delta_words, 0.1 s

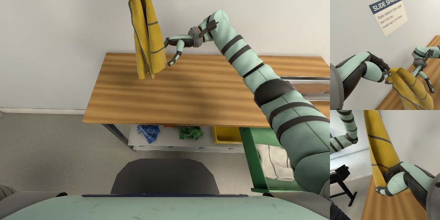R 2 316 364, -46 47 -75, -87 -7 49, 23, tips 13 21 105, 18 57 105, 4 57 105. L -79 112 393, 38 92 11, -35 25 -90, 0, tips 14 -37 103, 19 -46 105, 4 -45 104. Base. Head 0 55. Camera 1355, 0 88 47, 100 0 0

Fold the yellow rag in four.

R left 2 down 2 near 2 close 9t500504500i500496500m500496500 L right 0t501485493i497512494m500505497 B500500500 E500500
